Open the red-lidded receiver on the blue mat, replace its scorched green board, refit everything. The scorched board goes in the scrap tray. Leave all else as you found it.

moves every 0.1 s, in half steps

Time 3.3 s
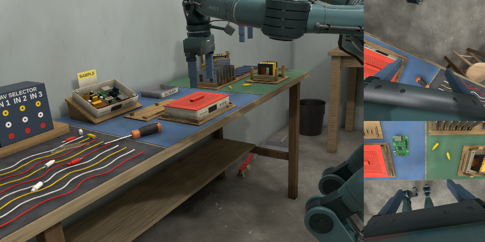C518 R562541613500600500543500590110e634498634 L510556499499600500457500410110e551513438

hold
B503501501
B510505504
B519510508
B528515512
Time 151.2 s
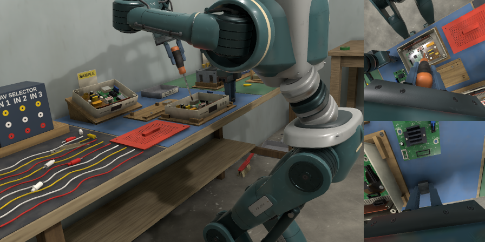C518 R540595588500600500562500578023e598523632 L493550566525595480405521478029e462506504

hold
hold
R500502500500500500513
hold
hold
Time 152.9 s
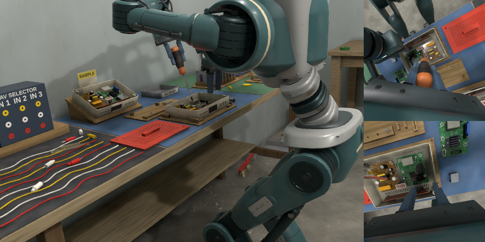C518 R521581568491599509562499578043e567513625 L493551566525595480405521478029e462507504

R436504432508500512500
R456514455504500507500
R477522477502500503500
R492518491
hold
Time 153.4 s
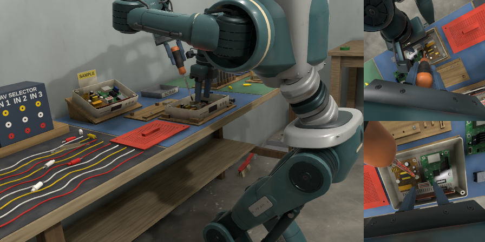C518 R510584557485598513562499578043e552515616 L493551566525595480405521478029e462507504

hold
hold
L500510500
L501520497
L502522496
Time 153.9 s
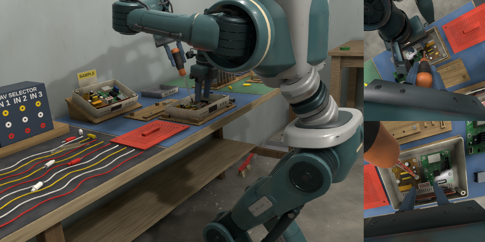C518 R510584557485598513562499578043e552515616 L493552566525595480405521478029e462508504

L505518497
L503514498
L503512498
L503514498
hold
hold
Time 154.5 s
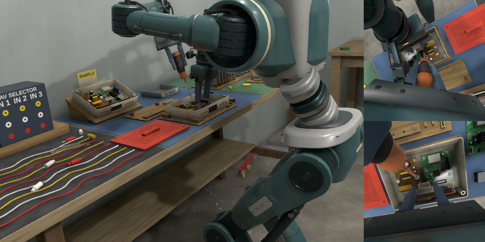C518 R510584557485598513562499578043e552515616 L494555565525595480405521478029e461509504

R500512500499498503500
R499524498
R500528500
R500524500
R500514500
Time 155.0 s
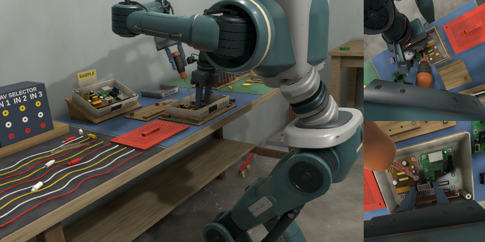C518 R510589557484598513562500579043e551519616 L494555565525595480405521478029e461509504

hold
hold
R500500500500500500460
R500500500500500500460
R500500500500500500460
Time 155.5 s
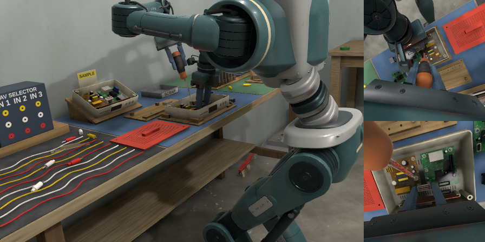C518 R510590557483598513562500579033e551519616 L494555565525595480405521478029e461509504

hold
hold
hold
R500492500
R500486500
R498478501
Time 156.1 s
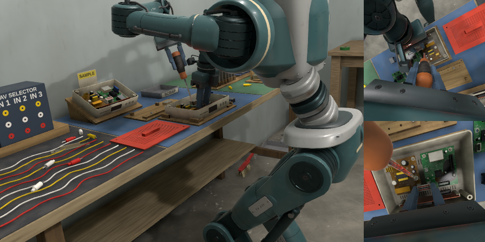C518 R510590557484598513562500579032e551519616 L494555565526595480405521478029e461509504

R500474500
R500482500
R498484501
hold
hold
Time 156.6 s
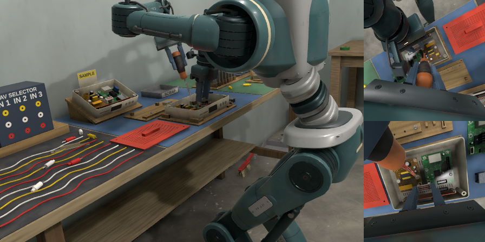C518 R510584557483598513562500579032e552516616 L494555565525595480405521478029e461509504

R500500500
hold
R501498502
R506484513
R516470528
R534478554
R549492578
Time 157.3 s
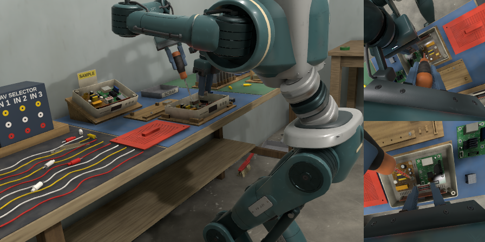C518 R514580564483598513562500579032e560513621 L494555565526595480405521478029e461509504

R555500590
R557502589e619496541
R555504586501502497500
R550512579
R535534556
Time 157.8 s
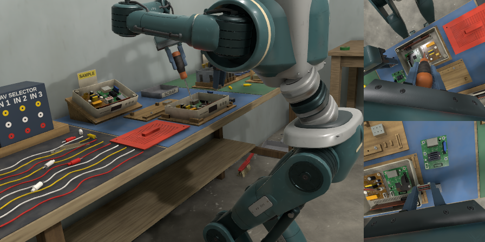C518 R530581587484598513562500578032e592514632 L494555565525595480405521478029e461509504

R517552529
R507554510
R501544502
R500534500
R500526500
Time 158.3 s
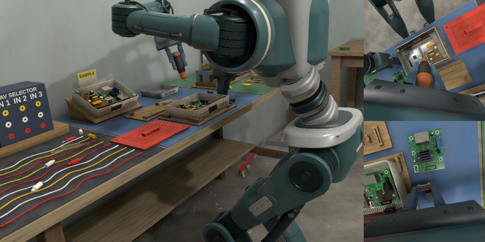C518 R532593591485598513562499578032e595521632 L494555565525595480405521478029e461509504

R500514500
R499504498
hold
hold
R500502500500500500511
hold
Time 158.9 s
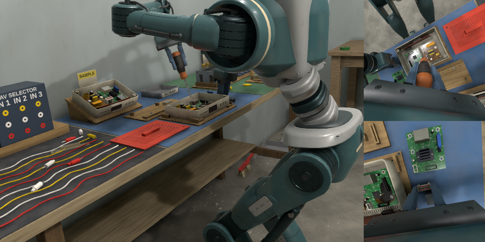C518 R532595591484598513562499578036e595522632 L494555565525595480405521478029e461509504

hold
hold
hold
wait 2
R498476501
R498452501498500501497
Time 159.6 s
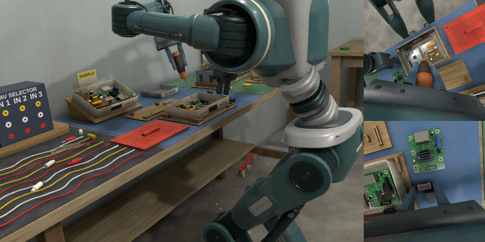C518 R532592591484598513562500578042e595521632 L494555565526595480405521478029e461509504

R500434500491498504500e532468498
R497430499481498508495e551470497
R497442499472498512500
R500462500466496513495
R502474499462496516500
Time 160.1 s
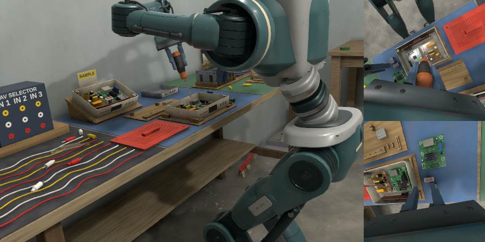C518 R532577591475596489559524577030e611517631 L494555565526595480405521478029e461509504

R501478497459496518495 L502510499
R499478498459496518500 L503494498508512504500
R500478500461496517497 L509478499514526507500
R502480499465498516500 L519466507519536511500
R502482499470498513500 L528466513522542512500
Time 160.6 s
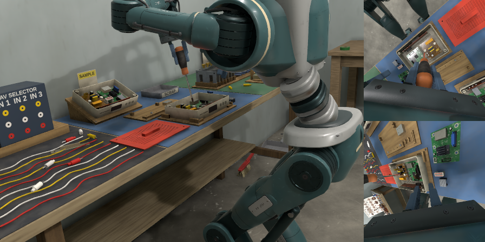C518 R532571590461581456550559564022e627521627 L497550566516598487401516501029e462506503

R501486502478498510500 L533478514521544513500
R500492500486498507500 L531492511519544514500
R500498500 L526506502516540513500
R500500500498500501497 L517518493512532511500
R500500500500500500497 L510514493506518506500
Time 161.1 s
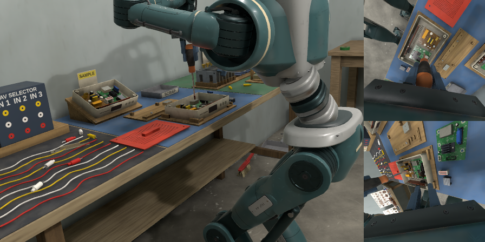C518 R532569591458574448546567558019e630522626 L504551567501600498407501537029e463503505

hold
L500500500
hold
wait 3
L501514497
L501528497503500501500
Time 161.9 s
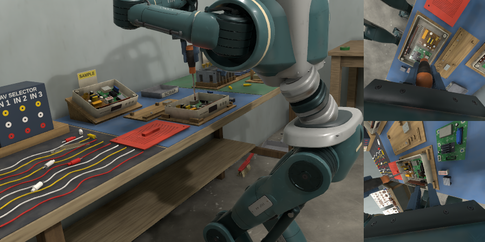C518 R532569591459575448546567558019e630522626 L504552566501600498408501538029e463504505

L501528497e497504495
L501522497500500500500e499504498
L502512499
hold
hold
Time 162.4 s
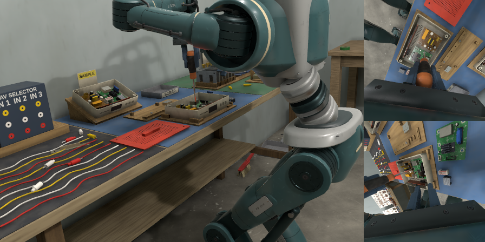C518 R532569590458575448546567558019e630522626 L504556566501600499407501538029e462505504

L500508500500450500500
L501508502498400501500
L501508502498384501500
L502508503498382501500e505478497
L502508503498380501500e505476497
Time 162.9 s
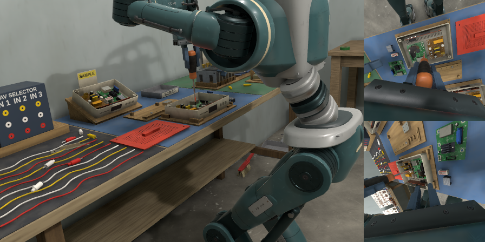C518 R532569590459575448546566558019e630523626 L505556566501600499414501449029e463502504

L502508503498380501500e506478498
L502506503498382501500
L502504503498382501500
L501504504498380501500
L499504503500380500500e509472496
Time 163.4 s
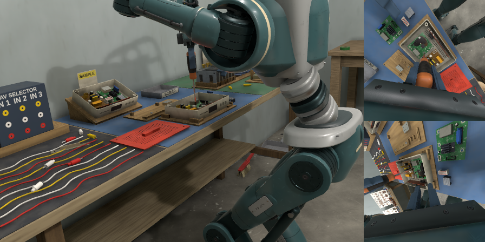C518 R532569591459575448547567558019e630522626 L505556567502600500508500400029e465496503

L499504503500380500500
L499506503498382501500
L499506503498382501500
L499506503498380501500e518468498
L497506502498380501500
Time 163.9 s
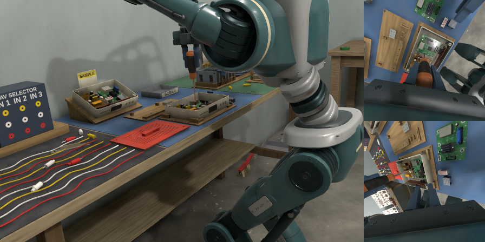C518 R532569590459575448547566558019e630522626 L504556567501600500594499465029e469487503

L498506501499382503500
L498506501499382503500
L497506499498382501500
L497506499498380501500e528464498
L497506499499380503500
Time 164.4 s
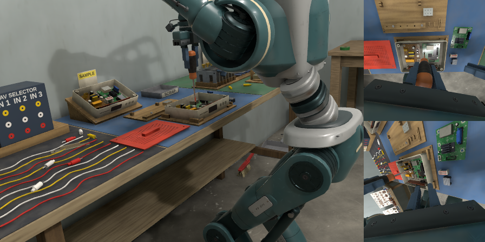C518 R532569590459575448546566558019e630522626 L504556567500600500573500569029e475479502

L499506498499382503500
L499506498498382501500
L499506498498380501500
L501506497498380501500e547462505
L501506497499382503500
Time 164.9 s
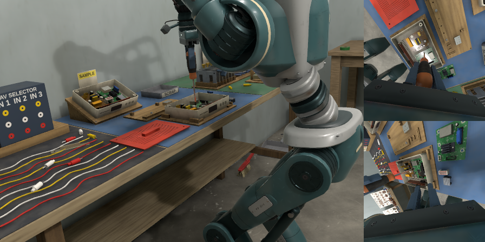C518 R532569590459575448546567558019e630522626 L503556566501600500470501595029e484469502

L503506498498390504500
L502506499498430501500
L500506500
L500506500500496500500
hold
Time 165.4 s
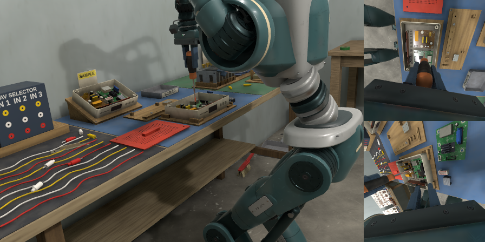C518 R532569591459575448547567558019e630522626 L504556566501600499433501575029e491465503

L500504500500504500500
L500496500500520500500
L498488501500542500500
L499488503502574499500
L499494503502602499500
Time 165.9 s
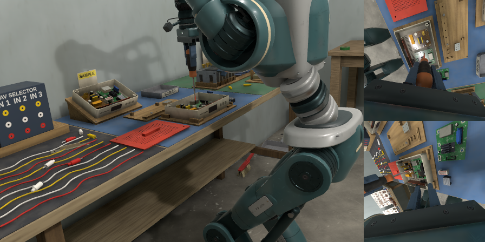C518 R532569591459575448546567558019e630522626 L503554566500600499471501596029e487467502

L498498504503614501500
L499500503502616499500
L501500502502618499500
L502500503503618498500
L502500503502618499500e472532502
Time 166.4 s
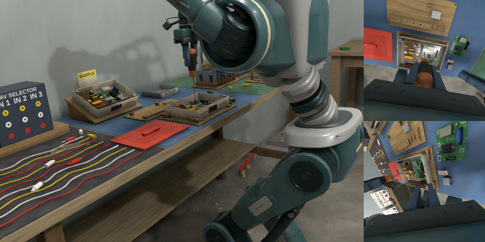C518 R532569591459575448547567558019e630522626 L504554567500600501573499568029e476477501

L502500503502618499500
L504500502502616499500
L503500501502616499500
L502500499502618499500e481530501
L502500499502618499500
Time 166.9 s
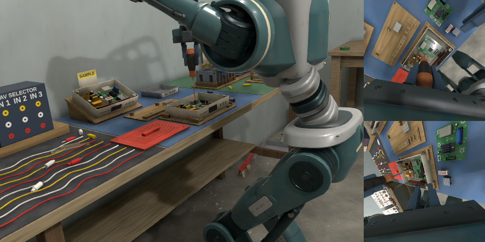C518 R532569591459575448547567558019e630522626 L504554568501600501593500464029e469486502

L504500499502618499500
L503500498502618499500
L502500496502618499500e488522501
L501500497502618499500
L501500497502618499500
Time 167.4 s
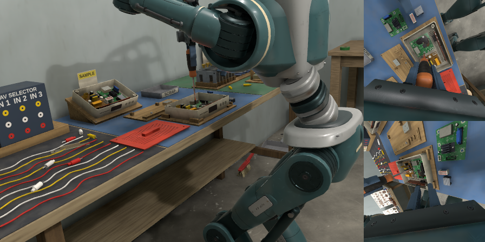C518 R532569591458575448546567558019e630522626 L505554567501600501507500400029e466494503

L501500497502616499500
L501498497502616499500
L501500497502614499500e495520503
L499510498500588500500
L499516498500550500500
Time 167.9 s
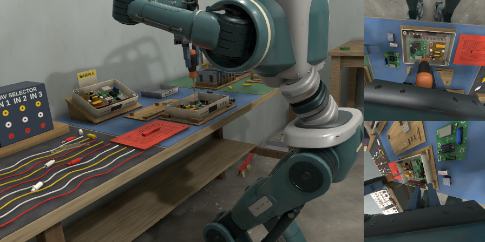C518 R532569591459575448547567558019e630523626 L505556566501600499423501436029e463501503

L500512500500480500500
L501504502498416501500
L502504503498388501500e506478498
L502504503498384501500
L501504504498382501500
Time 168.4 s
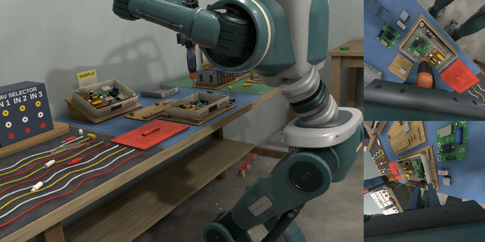C518 R532569591459575448546567558019e630522626 L505556567501600500493500400029e464498503

L501504504498382501500e511472498
L499504503500382500500
L499504503500382500500
L498504504498382501500
L498504504498382501500e515468497
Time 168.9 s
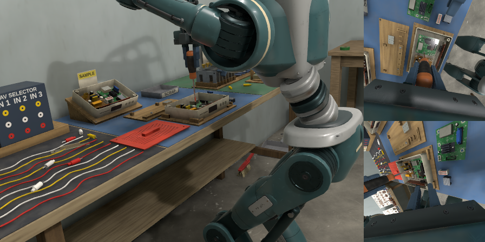C518 R532569591459575448547567558019e630522626 L504556567501600500586499449029e467491503

L498504501501382502500
L498504501501380502500
L497504502498380501500
L496504501498382501500e523466499
L497506499499382503500
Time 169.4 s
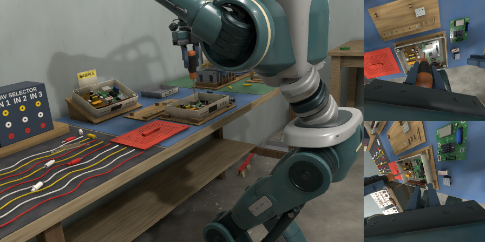C518 R532569591459575448547567558019e630522626 L504556567500600500585500553029e472482502

L499506498499382503500
L499506498499382503500
L499506498498382501500e535464498
L499506498498382501500
L501506497499382503500
